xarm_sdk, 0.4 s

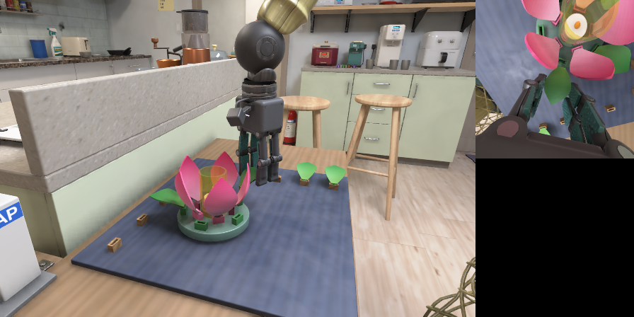R 679 -34 93, -2 -2 -100, 69 -73 0, 42. Base. Camera 652 509 331, 12 -92 -37, -99 -13 1
arm.set_servo_cartesian([678.9, -34.4, 93.0, 179.9, 1.7, 43.4])
arm.set_gripper_position(315)
base.move(0.0, 0.0, 0.0)

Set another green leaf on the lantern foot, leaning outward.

arm.set_servo_cartesian([680.9, -33.1, 91.1, 179.9, 1.7, 43.4])
arm.set_gripper_position(304)
